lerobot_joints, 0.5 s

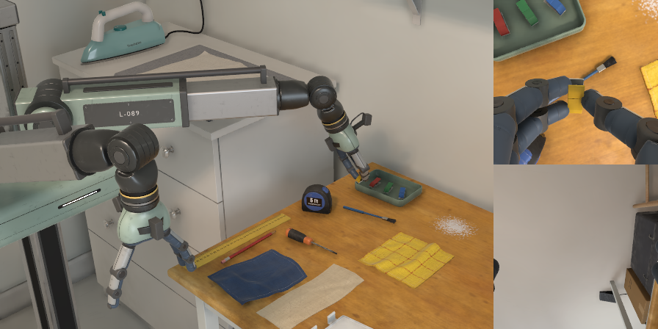R joints -18 105 209 0 -105 -72, 626 23 276, 0 0 -100, 0 100 0, 126, tips 0 -75 146, 12 74 147, -12 74 147. L joints 54 89 180 -3 -65 107, 453 739 117, 20 35 -92, 93 -35 7, 8, tips 0 13 146, 12 -12 147, -12 -13 146. Torso joints 594. Camera 1554 -523 1056, -68 56 -48, 66 75 -6
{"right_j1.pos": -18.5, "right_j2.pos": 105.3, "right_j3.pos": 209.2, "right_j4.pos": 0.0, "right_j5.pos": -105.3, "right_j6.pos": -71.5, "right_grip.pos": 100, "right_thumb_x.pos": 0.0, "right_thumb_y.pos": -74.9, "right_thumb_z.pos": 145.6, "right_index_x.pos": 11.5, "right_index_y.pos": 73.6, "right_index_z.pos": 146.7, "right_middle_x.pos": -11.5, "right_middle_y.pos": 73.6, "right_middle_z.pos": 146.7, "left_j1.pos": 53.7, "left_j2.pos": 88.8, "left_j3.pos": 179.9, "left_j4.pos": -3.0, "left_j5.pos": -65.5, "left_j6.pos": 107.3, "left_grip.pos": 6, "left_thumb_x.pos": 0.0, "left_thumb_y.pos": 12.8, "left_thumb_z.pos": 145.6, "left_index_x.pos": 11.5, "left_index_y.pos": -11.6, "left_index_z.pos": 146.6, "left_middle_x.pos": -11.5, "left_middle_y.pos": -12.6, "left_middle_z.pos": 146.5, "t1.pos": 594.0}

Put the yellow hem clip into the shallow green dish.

{"right_j1.pos": -18.5, "right_j2.pos": 105.3, "right_j3.pos": 209.2, "right_j4.pos": 0.0, "right_j5.pos": -105.3, "right_j6.pos": -71.5, "right_grip.pos": 100, "right_thumb_x.pos": 0.0, "right_thumb_y.pos": -74.9, "right_thumb_z.pos": 145.6, "right_index_x.pos": 11.5, "right_index_y.pos": 73.6, "right_index_z.pos": 146.8, "right_middle_x.pos": -11.5, "right_middle_y.pos": 73.6, "right_middle_z.pos": 146.8, "left_j1.pos": 59.5, "left_j2.pos": 85.5, "left_j3.pos": 254.8, "left_j4.pos": -0.4, "left_j5.pos": -58.6, "left_j6.pos": 98.5, "left_grip.pos": 0, "left_thumb_x.pos": 0.0, "left_thumb_y.pos": 3.1, "left_thumb_z.pos": 141.8, "left_index_x.pos": 11.5, "left_index_y.pos": -3.7, "left_index_z.pos": 143.9, "left_middle_x.pos": -11.5, "left_middle_y.pos": -5.3, "left_middle_z.pos": 143.8, "t1.pos": 594.0}
